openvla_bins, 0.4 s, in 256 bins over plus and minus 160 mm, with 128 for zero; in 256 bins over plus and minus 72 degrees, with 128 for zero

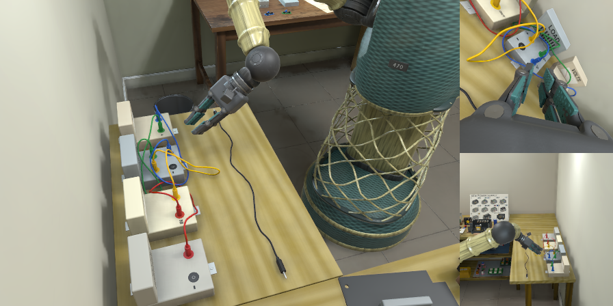R -87 -77 937, -73 62 29, -60 -78 16, 22. Base. Camera 688, 0 -73 -68

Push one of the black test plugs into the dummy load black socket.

132 121 135 131 128 125 50 128 128 128
